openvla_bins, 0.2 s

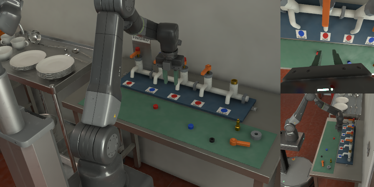R 132 -53 1474, 9 83 55, 91 15 -39, 34. Base. Camera 894, -9 -83 -55

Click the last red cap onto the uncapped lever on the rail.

98 152 131 130 146 139 80 128 128 128
